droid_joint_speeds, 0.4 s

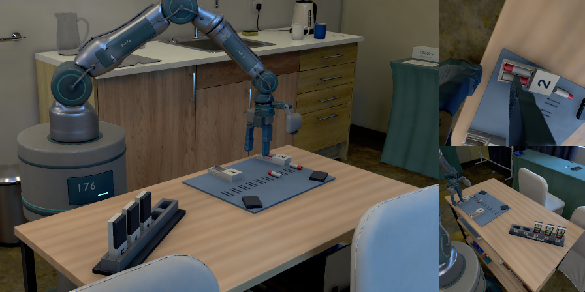R joints -70 49 87 -2 41 140, 256 587 37, 4 3 -100, 93 36 5, 55. Torso joints 125. Base. Camera 1773 -576 697, -80 51 -32, 53 84 2

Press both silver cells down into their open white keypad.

[0.00, -0.05, 0.00, 0.00, 0.05, 0.00, 0.39, 0.000, 0.000, 0.000, 0.000]
